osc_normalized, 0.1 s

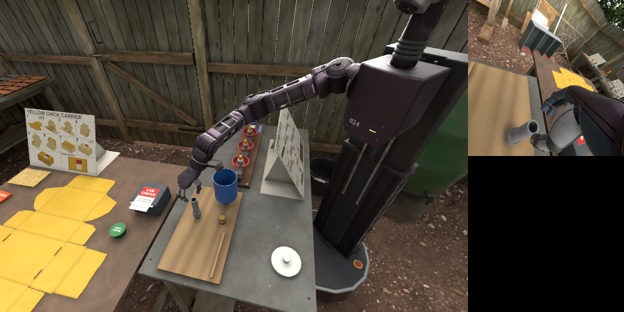R 649 -236 149, 0 0 -100, 99 11 0, 38, tips 13 14 104, 20 65 105, 5 65 105, -9 34 55, -18 33 50. Base. Camera 765 279 758, -38 -66 -65, -85 52 -3

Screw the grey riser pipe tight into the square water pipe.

[-0.004, 0.003, -0.056, 0.000, 0.000, 0.000, 0.06, 0.000, 0.000, 0.000, 0.000, 0.000, 0.000, 0.000, 0.000, 0.000, 0.000, 0.000, 0.000, 0.000, 0.000, 0.000, 0.000, 0.000, 0.000]
